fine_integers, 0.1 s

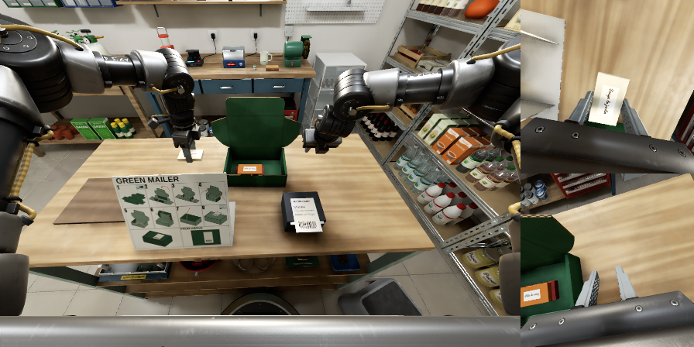R 625 -195 995, 50 -1 -87, 0 -100 1, 30. L 606 255 988, -1 11 -99, 100 2 0, 49. Base. Head 0 49. Camera 129 1 1420, 66 0 -75, 0 -100 0
62514,-19457,99491,30293,-9,8067,3044,60613,25512,98760,-21411,-21880,-1108,4864,0,0,0,-3,8483

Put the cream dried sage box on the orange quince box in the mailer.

62479,-19516,99484,30301,-12,8073,3044,61232,18709,98740,-21508,-21788,-1111,4275,4,-1,-1,-8,8470
